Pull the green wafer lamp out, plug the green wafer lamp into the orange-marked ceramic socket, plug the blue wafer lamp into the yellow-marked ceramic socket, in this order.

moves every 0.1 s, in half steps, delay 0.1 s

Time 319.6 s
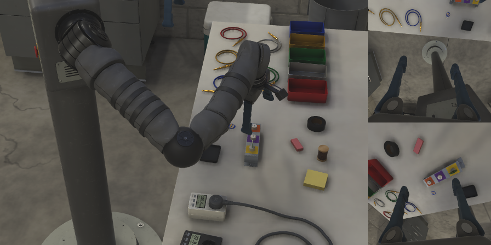C540 R548784597512597522450525417124e494741517 L486728651500600500477500403124e467668733

R482490448475462509500
R487488454479466508500
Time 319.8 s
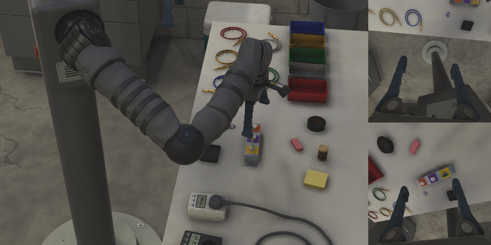C540 R546784592508599515461516410124e495738516 L486728651500600500477500403124e467668733

R489488461483472507500
R492490467485476505500
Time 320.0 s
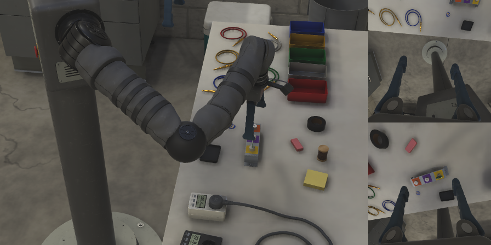C540 R545783588504600509470510405124e495736516 L486728651500600500477500403124e467668733

R493492473489480504500
R496492476491484504500
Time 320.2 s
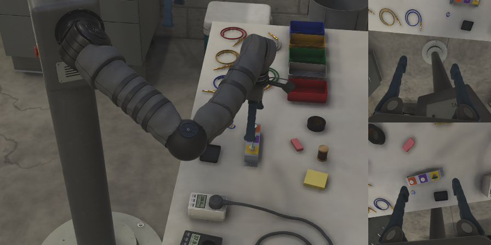C540 R544782585502600505477505403124e496734516 L486728651500600500477500403124e467668733

R497494482493488503500
hold
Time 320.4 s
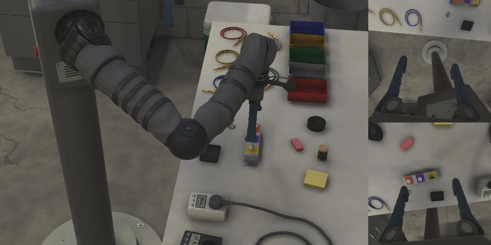C540 R544781583501600502482502402124e496734515 L486728651500600500477500403124e467668733

hold
hold
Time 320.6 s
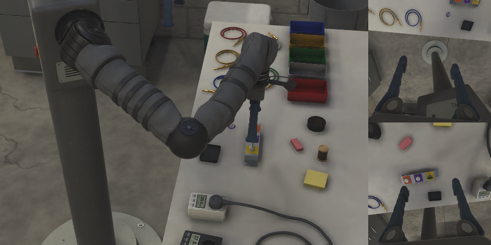C540 R544781582500600500485500401124e496733515 L486728651500600500477500403124e467668733

hold
R500510500500500500460
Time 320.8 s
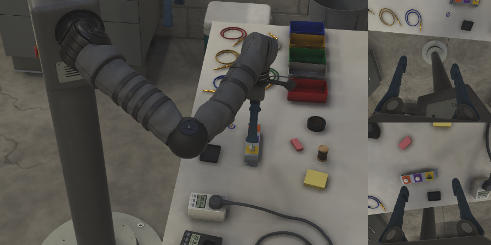C540 R544781582500600500485500401124e496733515 L486728651500600500477500403124e467668733

R500522500500500500460
R500542498500500500460
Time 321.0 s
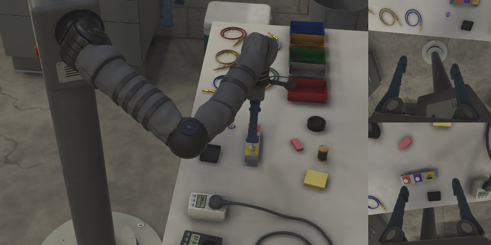C540 R544781582500600500485500401124e496733515 L486728651500600500477500403124e467668733

R500556498
R500564498500500500460
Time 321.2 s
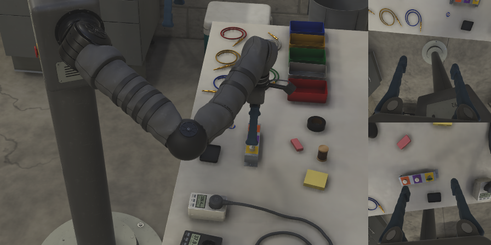C540 R544785582500600500485500401106e496734516 L486728651500600500477500403124e467668733

R500564498500500500460
R500556500500500500460
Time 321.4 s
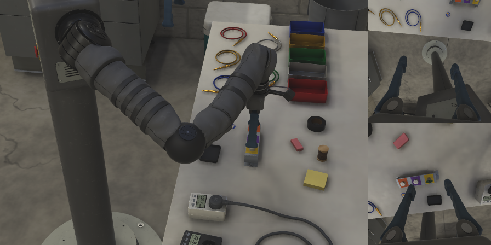C540 R544790582500600500485500401084e495737516 L486728651500600500477500403124e467668733

R500544500500500500460
R500532500500500500460
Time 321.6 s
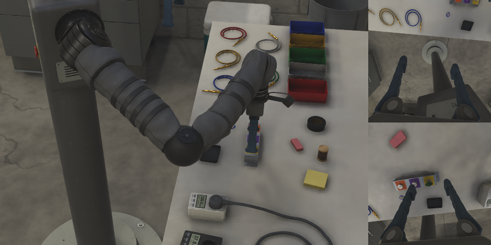C540 R544795582499600500485500401071e494740516 L486728651500600500477500403124e467668733

R500522500
R500514500
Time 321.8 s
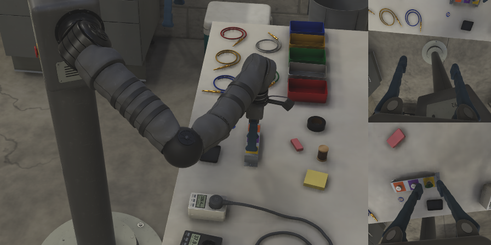C540 R544798582499600500485500401041e493741516 L486728651500600500477500403124e467668733

hold
R500504500
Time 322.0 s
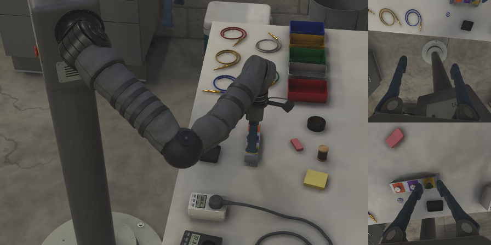C540 R544799582499600500485500401041e493742516 L486728651500600500477500403124e467668733

hold
hold
hold
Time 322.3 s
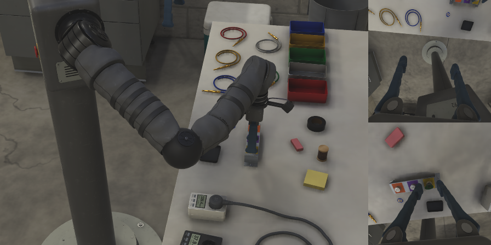C540 R544799582499600500485500401041e493742516 L486728651500600500477500403124e467668733

R500500500500500498460
hold
hold
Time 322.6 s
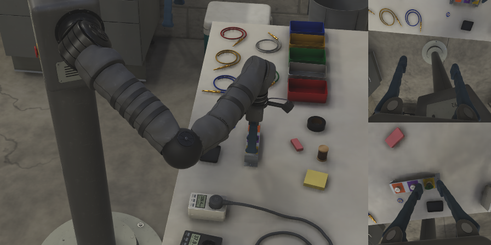C540 R544799582500600500485500401041e493742516 L486728651500600500477500403124e467668733

hold
hold
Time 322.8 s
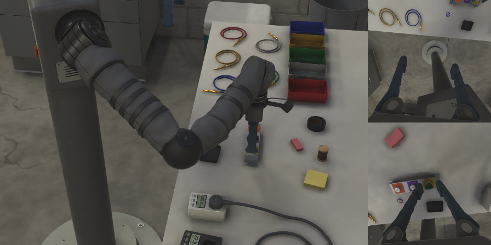C540 R544799582500600500485500401029e493742516 L486728651500600500477500403124e467668733

hold
hold
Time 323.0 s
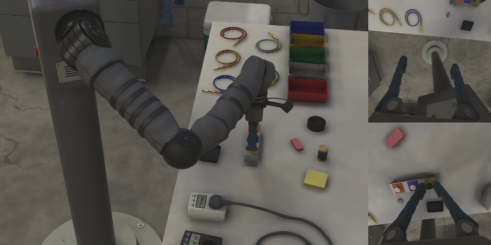C540 R544799582500600500485500401024e493742516 L486728651500600500477500403124e467668733

R500496498
R500490498
R500484500
R500474502
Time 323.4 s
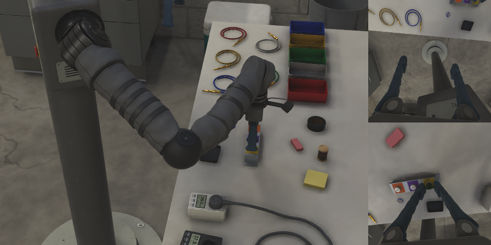C540 R544799582500600500485500401024e493742516 L486728651500600500477500403124e467668733

R502468512
R505466526
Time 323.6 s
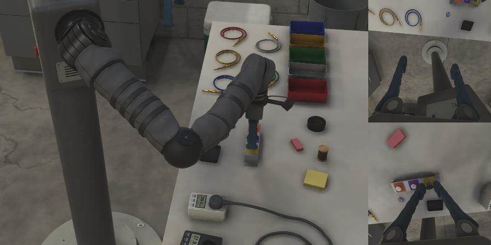C540 R544797582500600500485500401024e493741516 L486728651500600500477500403124e467668733

R508476555
R511484581500500502500
